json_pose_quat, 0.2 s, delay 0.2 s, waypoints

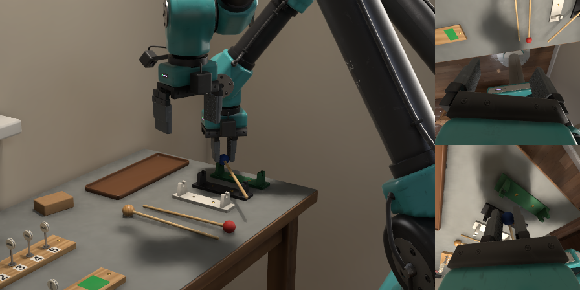R 620 -335 67, 1 0 -100, -76 -65 -1, 23. L 529 -27 245, 0 0 -100, -41 -91 0, 94. Camera -96 1032 622, 45 -83 -33, -88 -47 1
{"right": {"position": [0.620, -0.335, 0.067], "rotation": [0.004, -0.909, 0.417, -0.003], "gripper": 0.023}, "left": {"position": [0.529, -0.027, 0.245], "rotation": [0.000, 0.978, -0.210, 0.000], "gripper": 0.094}}

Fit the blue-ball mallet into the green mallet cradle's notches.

{"right": {"position": [0.625, -0.338, 0.073], "rotation": [0.005, -0.922, 0.386, 0.002], "gripper": 0.000}}
